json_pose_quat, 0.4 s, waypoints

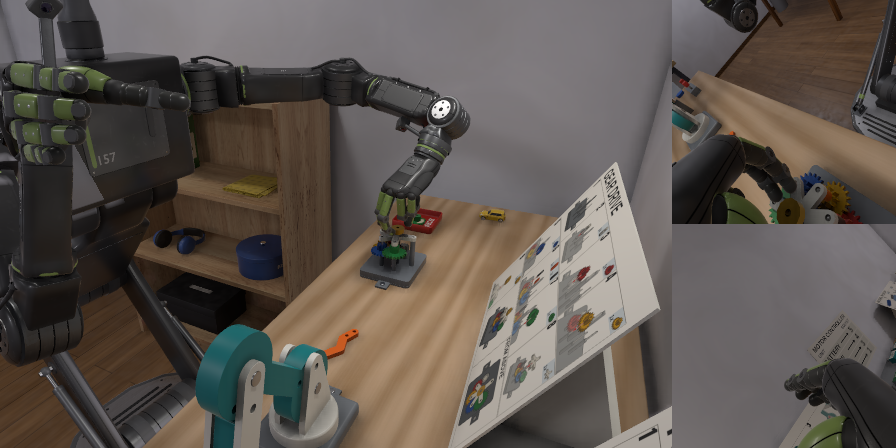R 538 -247 428, 95 32 -2, 32 -92 23, 96, tips 15 -12 123, 21 106 124, 4 106 125, -13 107 122, -28 104 102. L 508 285 101, 0 1 -100, 30 95 1, 36, tips 14 -22 124, 24 -72 125, 6 -73 125, -10 -40 61, -21 -39 55. Base. Camera 878 -458 491, -52 74 -43, 82 57 -1
{"right": {"position": [0.538, -0.247, 0.428], "rotation": [0.032, -0.687, -0.198, -0.698], "gripper": 0.096, "thumb": [0.015, -0.012, 0.123], "index": [0.021, 0.106, 0.124], "middle": [0.004, 0.106, 0.125], "ring": [-0.013, 0.107, 0.122], "little": [-0.028, 0.104, 0.102]}, "left": {"position": [0.508, 0.285, 0.101], "rotation": [0.001, -0.154, -0.988, -0.003], "gripper": 0.036, "thumb": [0.014, -0.022, 0.124], "index": [0.024, -0.072, 0.125], "middle": [0.006, -0.073, 0.125], "ring": [-0.010, -0.040, 0.061], "little": [-0.021, -0.039, 0.055]}, "base": [0.000, 0.000, 0.000]}

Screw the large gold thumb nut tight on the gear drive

{"right": {"rotation": [0.032, -0.687, -0.197, -0.699]}, "left": {"position": [0.507, 0.284, 0.101], "rotation": [-0.002, 0.238, -0.971, -0.002], "thumb": [0.014, -0.021, 0.124], "middle": [0.006, -0.072, 0.125], "ring": [-0.010, -0.040, 0.064], "little": [-0.021, -0.039, 0.058]}}
